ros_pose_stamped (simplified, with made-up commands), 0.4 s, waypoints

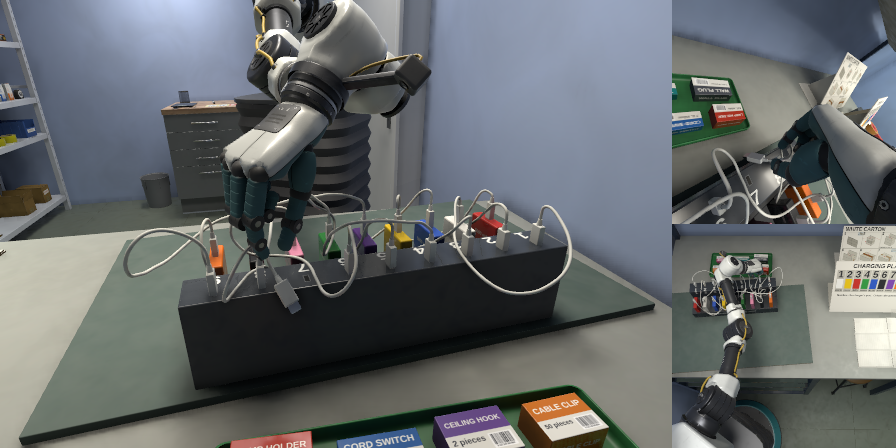R 342 -792 177, -7 -8 -99, -28 -96 10, 6, tips 15 32 125, 16 62 126, 6 44 74, -10 40 66, -21 40 59. Base. Camera 547 -1096 347, -37 84 -39, 92 40 -2
pose: {position: {x: 0.3419, y: -0.7923, z: 0.1773}, orientation: {x: 0.989, y: -0.141, z: -0.030, w: 0.046}}
gripper: {position: 0.0063}
thumb: {thumb_x: 0.0151, thumb_y: 0.0315, thumb_z: 0.1246}
index: {index_x: 0.0157, index_y: 0.0620, index_z: 0.1258}
middle: {middle_x: 0.0062, middle_y: 0.0436, middle_z: 0.0743}
ring: {ring_x: -0.0099, ring_y: 0.0400, ring_z: 0.0662}
little: {little_x: -0.0209, little_y: 0.0395, little_z: 0.0594}
base: {forward: 0.0000, left: 0.0000, turn_left: 0.000}

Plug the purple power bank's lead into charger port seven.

pose: {position: {x: 0.3410, y: -0.7926, z: 0.1519}, orientation: {x: 0.988, y: -0.146, z: -0.030, w: 0.038}}
thumb: {thumb_x: 0.0153, thumb_y: 0.0315, thumb_z: 0.1246}
index: {index_x: 0.0157, index_y: 0.0619, index_z: 0.1258}
middle: {middle_x: 0.0062, middle_y: 0.0437, middle_z: 0.0744}
ring: {ring_x: -0.0099, ring_y: 0.0401, ring_z: 0.0663}
little: {little_x: -0.0206, little_y: 0.0395, little_z: 0.0595}
base: {forward: -0.0001, left: 0.0000, turn_left: 0.000}
